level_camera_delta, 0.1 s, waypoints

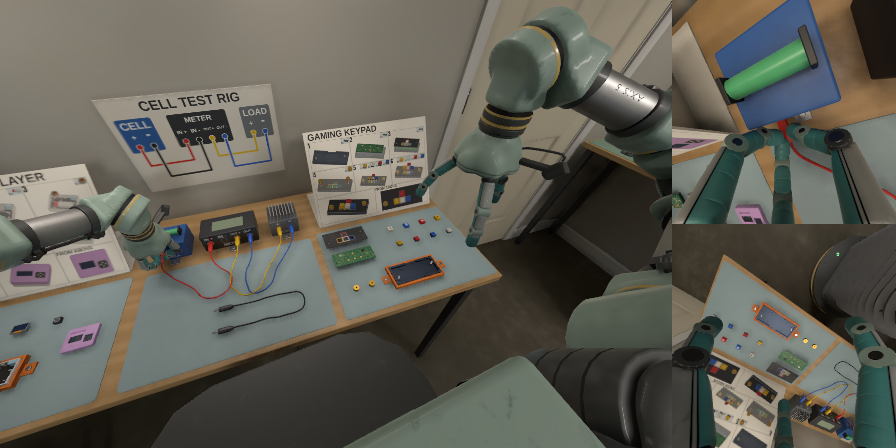R 237 305 349, 0 100 0, -93 0 -37, 142, tips 0 -82 147, 71 41 147, -71 41 147. L -489 550 415, -27 94 20, 89 17 42, 4, tips 0 12 145, 2 -8 143, -8 -7 144. Base. Camera 590, 0 71 71, 100 0 0

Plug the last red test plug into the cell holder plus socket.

R500500501500500500500 L500498496501500501518t500476484i478520477m526518476 B500500500
